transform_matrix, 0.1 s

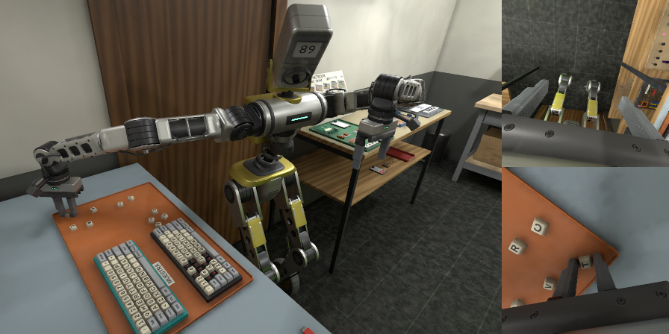R -125 -737 16, 0 0 -100, -56 -83 0, 25. L 398 13 243, 0 0 -100, 0 -100 0, 110. Base. Camera 822 -720 619, -71 52 -47, 57 82 4
right matrix: 0.831 -0.556 -0.001 -0.125 -0.556 -0.831 -0.003 -0.737 0.001 0.003 -1.000 0.016; gripper: 0.025
left matrix: 1.000 0.002 0.000 0.398 0.002 -1.000 -0.001 0.013 0.000 0.001 -1.000 0.243; gripper: 0.110
base: 0.000 0.000 0.000

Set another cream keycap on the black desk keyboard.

right gripper: 0.012
left matrix: 1.000 0.002 0.000 0.399 0.002 -1.000 -0.001 0.013 0.000 0.001 -1.000 0.243
